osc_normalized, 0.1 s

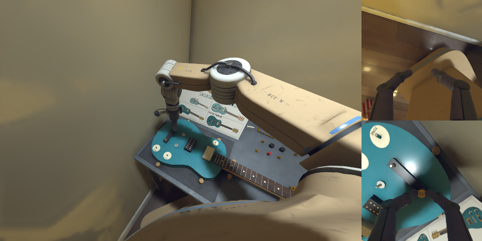R 485 -131 833, 0 0 -100, 99 -12 0, 14, tips 0 -16 146, 0 14 146. L 50 331 430, 0 0 -100, 84 -54 0, 40, tips 0 28 146, 0 -28 147. Base. Head -20 49. Camera 95 -25 1345, 62 -23 -75, -34 -94 0

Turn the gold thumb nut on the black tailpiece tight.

[0.000, 0.000, 0.000, 0.000, 0.000, 0.000, 0.99, 0.000, -0.038, 0.013, 0.000, 0.050, 0.019, 0.000, 0.000, 0.000, 0.000, 0.000, 0.000, 0.37, 0.000, 0.000, 0.000, 0.000, 0.000, 0.000, 0.000, 0.000, 0.000, 0.000, 0.000]
